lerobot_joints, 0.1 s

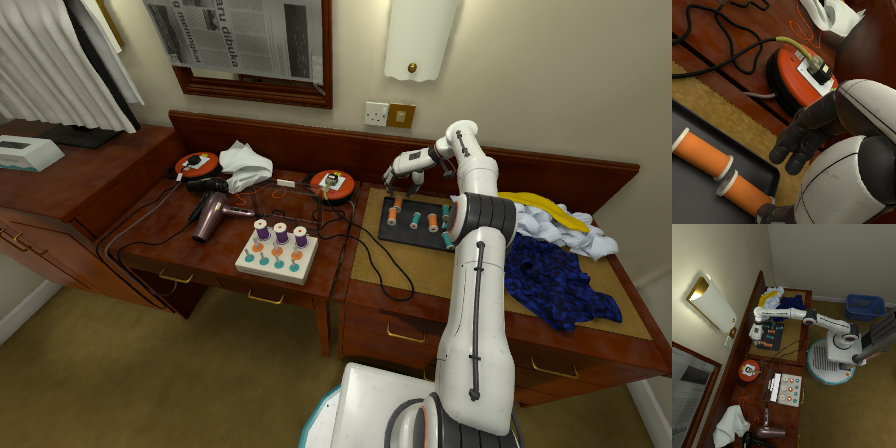R joints 3 63 39 -114 -89 105, 821 94 88, 11 1 -99, 7 100 2, 44, tips 22 34 177, 34 99 179, 9 99 178, -14 57 94, -30 55 84. Torso joints 434. Base. Head 13 48. Camera 20 174 747, 65 15 -74, 22 -98 0
{"j1.pos": 3.4, "j2.pos": 63.1, "j3.pos": 39.2, "j4.pos": -114.0, "j5.pos": -89.2, "j6.pos": 104.7, "grip.pos": 32, "thumb_x.pos": 21.5, "thumb_y.pos": 34.2, "thumb_z.pos": 176.9, "index_x.pos": 33.6, "index_y.pos": 99.4, "index_z.pos": 178.6, "middle_x.pos": 9.0, "middle_y.pos": 98.9, "middle_z.pos": 178.0, "ring_x.pos": -13.9, "ring_y.pos": 56.8, "ring_z.pos": 93.8, "little_x.pos": -30.1, "little_y.pos": 55.1, "little_z.pos": 84.4, "t1.pos": 434.4, "forward.pos": 0.0, "left.pos": 0.0, "turn_left.pos": 0.0, "pan.pos": 12.6, "tilt.pos": 47.9}

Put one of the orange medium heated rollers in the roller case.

{"j1.pos": 3.1, "j2.pos": 63.7, "j3.pos": 38.0, "j4.pos": -115.6, "j5.pos": -88.0, "j6.pos": 104.9, "grip.pos": 32, "thumb_x.pos": 21.7, "thumb_y.pos": 34.2, "thumb_z.pos": 177.0, "index_x.pos": 33.6, "index_y.pos": 99.4, "index_z.pos": 178.5, "middle_x.pos": 9.0, "middle_y.pos": 98.1, "middle_z.pos": 177.9, "ring_x.pos": -14.0, "ring_y.pos": 56.9, "ring_z.pos": 93.7, "little_x.pos": -29.7, "little_y.pos": 55.0, "little_z.pos": 84.4, "t1.pos": 434.5, "forward.pos": 0.1, "left.pos": -0.2, "turn_left.pos": 0.0, "pan.pos": 12.6, "tilt.pos": 47.9}
